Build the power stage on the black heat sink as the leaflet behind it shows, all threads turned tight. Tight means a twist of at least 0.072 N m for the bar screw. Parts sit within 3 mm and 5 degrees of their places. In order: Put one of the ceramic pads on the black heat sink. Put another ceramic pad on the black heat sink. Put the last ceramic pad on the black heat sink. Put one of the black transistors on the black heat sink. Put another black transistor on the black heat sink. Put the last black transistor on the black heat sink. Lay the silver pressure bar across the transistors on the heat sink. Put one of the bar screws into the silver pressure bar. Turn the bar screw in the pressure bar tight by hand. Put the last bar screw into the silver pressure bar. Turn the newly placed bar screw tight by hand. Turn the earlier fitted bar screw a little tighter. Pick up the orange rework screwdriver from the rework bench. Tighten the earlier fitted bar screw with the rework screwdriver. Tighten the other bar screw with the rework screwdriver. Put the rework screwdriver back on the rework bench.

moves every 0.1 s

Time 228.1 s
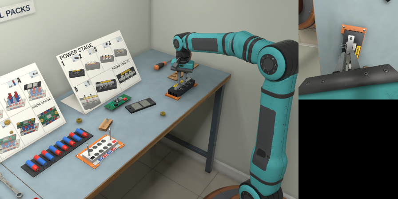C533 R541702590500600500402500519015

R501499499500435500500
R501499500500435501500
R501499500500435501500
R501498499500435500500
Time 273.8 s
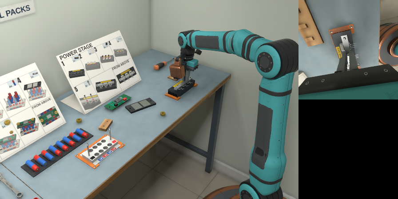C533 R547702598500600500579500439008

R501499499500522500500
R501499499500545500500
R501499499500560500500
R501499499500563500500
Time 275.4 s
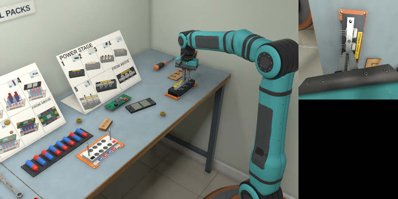C533 R547702598500600500411500546008

R501498499500564500500
R501498499500564500500
R501498499500564500500
R501498499499564500500
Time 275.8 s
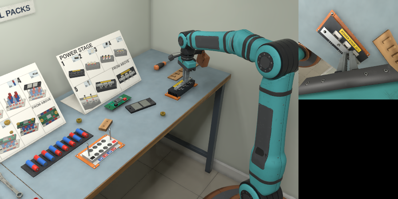C533 R547702598500600501472499596008

R501498499499564500500
R501498499500564500500
R501498499500564500500
R501498499500562500500
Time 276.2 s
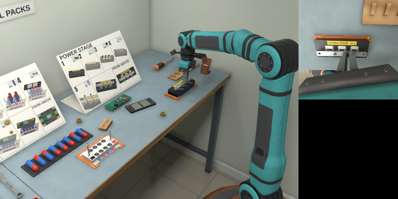C533 R547702598500600500550499587008

R501498499500546500500
hold
hold
hold
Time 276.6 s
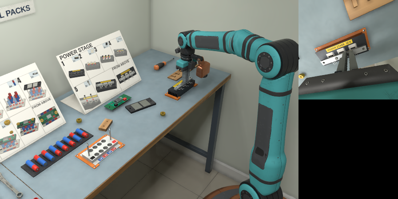C533 R547702598500600500574499568008

hold
R501498499500500500510
R501498499500500500507
hold
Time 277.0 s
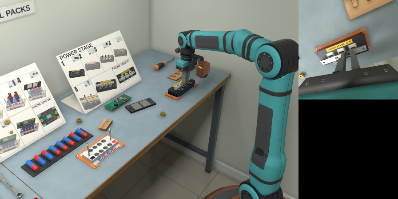C533 R547702598501600500574499568015

hold
R500499500500492500500
R500499500500471500500
R501499499500451500500
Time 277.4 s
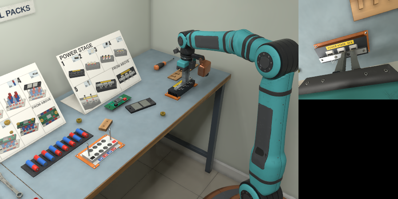C533 R547702598501600500558500581015

R501499499500439500500
R501498499500436500500
R500499499500436500500
R501499499500436500500
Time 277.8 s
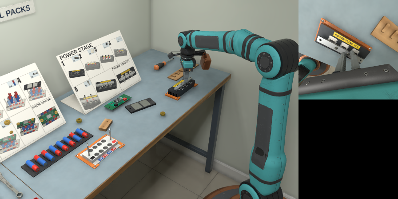C533 R547702598500600500482500598015

R501499499500436500500
R501498499500435500500
R501498499500435500500
R501499499500436500500
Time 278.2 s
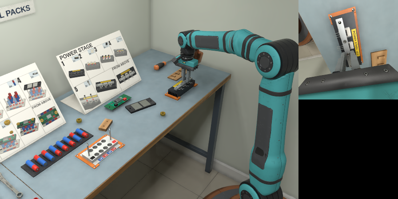C533 R547702598500600500416501555015

R501499499500436500500
R500499500500436500500
R500498500500435501500
R501499499500436501500
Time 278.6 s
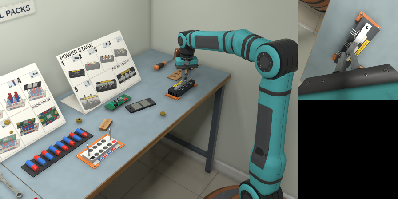C533 R547702598500600500403500477015

R501499499500436501500
R501499499500436500500
R501498499500435500500
R501498499500435500500
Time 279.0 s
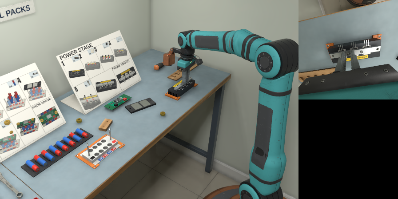C533 R547702598500600500450500414015

R501498499500436500500
R501499500500436500500
R501499500500436500500
R501499499499435500500
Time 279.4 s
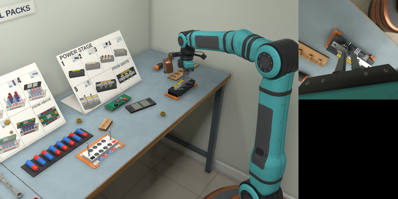C533 R547702598500600500528500404015

R501499499499436500500
R500499499500436500500
R500499499500436500500
R501498499500435500500
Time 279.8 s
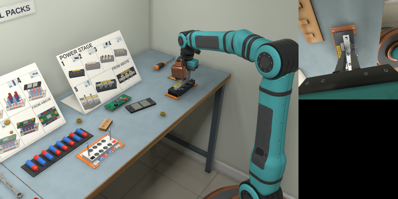C533 R547702598500600500589500454015

R501499499500435500500
R501499500500436500500
R501499499500452500500
R501499499500474499492
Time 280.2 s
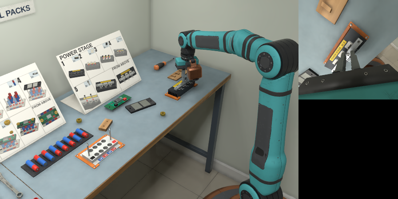C533 R547702598500600500597500523015

hold
hold
hold
hold
R500498499500516500500
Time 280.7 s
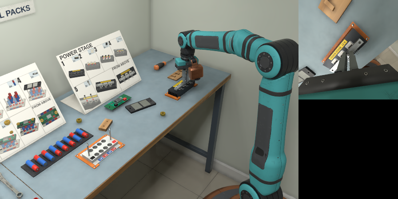C533 R547702598501600500597499525008

R500498499500538501500
R500498499500556501500
R500498499500563501500
R501498499500565500500
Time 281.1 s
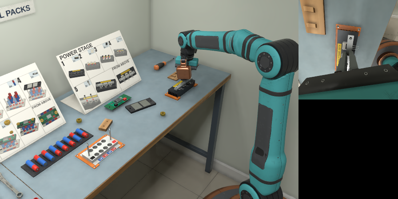C533 R547702598500600500591500459008

R501498499500565500500
R500498499500565500500
R500498499501565501500
R500498499501565501500
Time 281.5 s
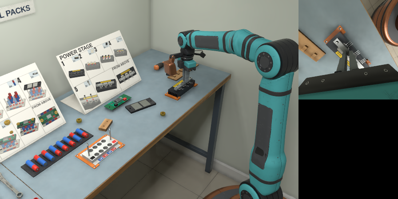C533 R547702598501600500532500405008

R501498499501565501500
R501498499500564500500
R501498499500564500500
R500498500500564500500
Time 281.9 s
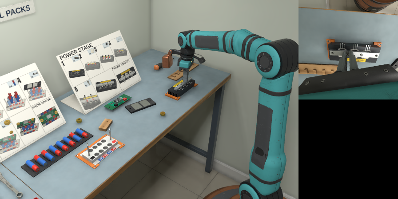C533 R547702598501600499454500411008

R500498500501565500500
R500498500501565500500
R501498499501565500500
R501498499501565500500
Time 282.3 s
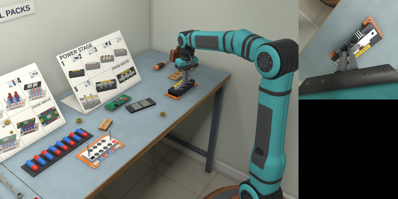C533 R547702598500600500404500473008

R501498499501565500500
R501498499501564500500
R501498499500564500500
R501498499500564500500
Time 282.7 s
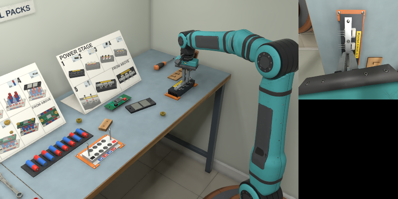C533 R547702598500600500414500551008

R501498499500565500500
R501498499500565500500
R501498499500565500500
R501498499500565500500
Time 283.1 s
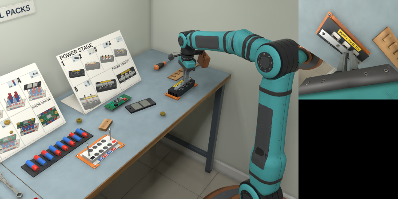C533 R547702598500600500479500598008

R501498499500564500500
R501498499500564500500
R501498499499565500500
R501498499499560500500
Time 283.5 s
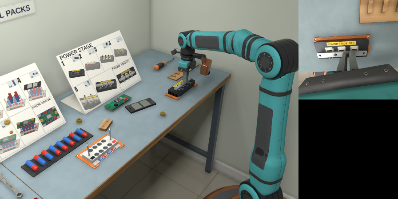C533 R547702598500600500557500582008

R501498499499540500500
hold
hold
hold
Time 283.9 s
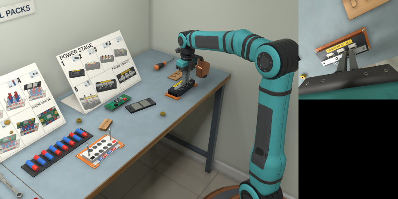C533 R547702598500600500575500566008

R501498499500500500507
hold
hold
hold
hold
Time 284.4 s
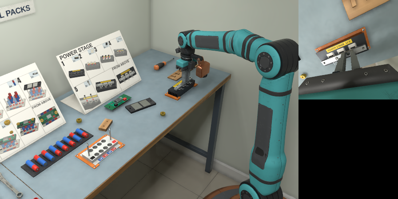C533 R547702598500600500575500566015

R500499500500486500500
R500499499500464500500
R501499499500445500500
R501498499500437500500
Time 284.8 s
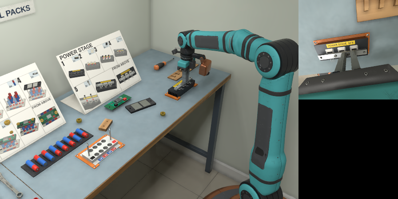C533 R547702598501600500547500588015

R501498499500436501500
R501499499500436501500
R501499499500435500500
R501499499501435500500
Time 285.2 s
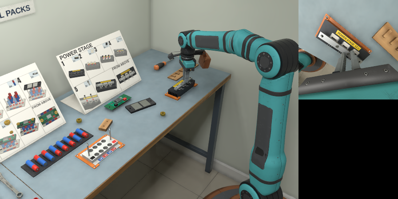C533 R547702598500600499469501595015

R500499499501435500500
R501498499500436500500
R501498499500435500500
R501499500500435500500
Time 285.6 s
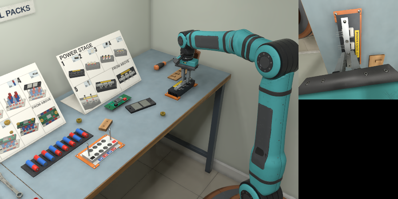C533 R547702598501600500409501542015

R501499500500435501500
R501499499500436501500
R501499499500436500500
R501498499500436500500
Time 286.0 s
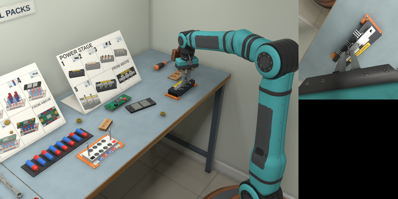C533 R547702598500600500407500463015

R500499499500435500500
R501499499500435501500
R501499499500435500500
R501498499500436500500
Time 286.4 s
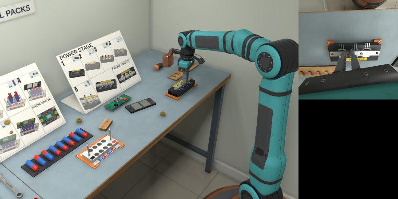C533 R547702598500600500463500407015

R500498500500435500500
R501499500499435500500
R501499499499435500500
R501499499500436500500
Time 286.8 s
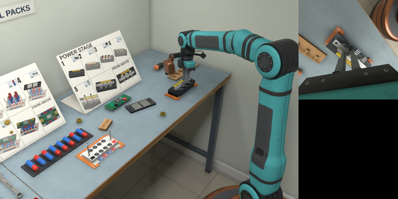C533 R547702598500600500543500410015

R501498499500436500500
R501499499500436500500
R500499499500435500500
R500499499500435500500
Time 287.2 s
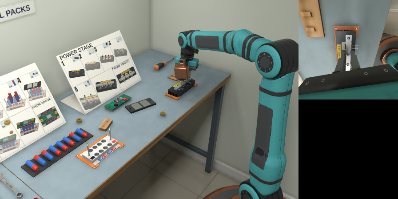C533 R547702598500600500595500469015

R501498499500439500500
R501499500500458499500
R501499500500480499492
hold
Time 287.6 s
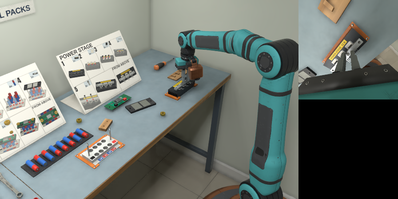C533 R547702598500600500597500525015

R501498499500499500500
hold
hold
R501499499500501500497
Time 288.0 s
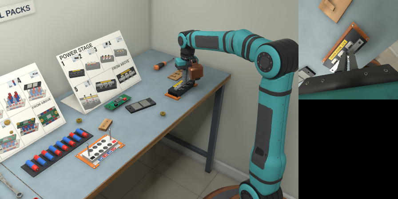C533 R547702598500600500596500526008

hold
hold
hold
R501499499500522500500
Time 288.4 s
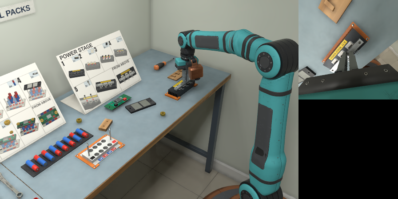C533 R547702598500600500597500524008

R501499499500544500500
R501499499500560500500
R501499499500563500500
R500498499500564500500
